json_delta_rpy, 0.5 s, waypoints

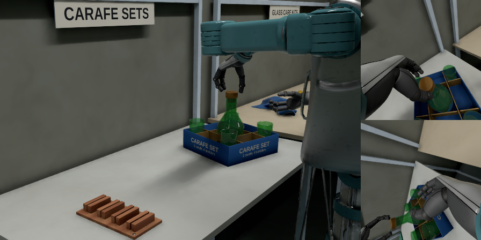R 411 -341 169, 50 84 18, 66 -24 -71, 44, tips 15 17 124, 21 76 125, 4 77 125. L 492 -130 233, 1 -22 -98, -100 0 -1, 58, tips 15 -10 125, 21 -82 126, 4 -83 125. Base. Camera -238 1151 506, 58 -77 -26, -80 -60 1

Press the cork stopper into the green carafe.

{"right": {"position": {"x": -0.1, "y": 0.2, "z": 0.0}, "thumb": {"thumb_x": 0.1, "thumb_y": -0.5, "thumb_z": 0.0}, "index": {"index_x": -0.1, "index_y": -0.2, "index_z": 0.0}, "middle": {"middle_x": -0.1, "middle_y": 0.1, "middle_z": 0.1}}, "left": {"position": {"x": 15.5, "y": 191.2, "z": -2.0}, "rotation": {"roll": 0.1, "pitch": 0.0, "yaw": 0.1}, "thumb": {"thumb_x": 0.1, "thumb_y": 0.3, "thumb_z": 0.0}, "index": {"index_x": 0.0, "index_y": -0.2, "index_z": 0.0}, "middle": {"middle_x": 0.0, "middle_y": -0.2, "middle_z": 0.0}}, "base": {"forward": -0.1, "left": 0.2, "turn_left": 0.0}}
